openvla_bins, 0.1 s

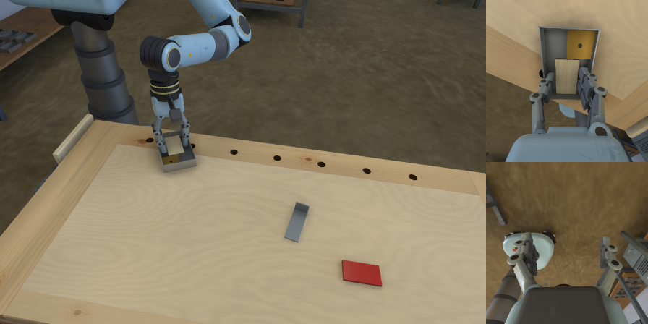R -956 -80 709, -5 71 70, -99 -14 7, 104. L -178 -47 801, -2 78 62, -94 20 -28, 42. Camera 556, 5 -71 -70

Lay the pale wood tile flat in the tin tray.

128 128 128 128 128 128 255 128 124 125 128 128 128 133
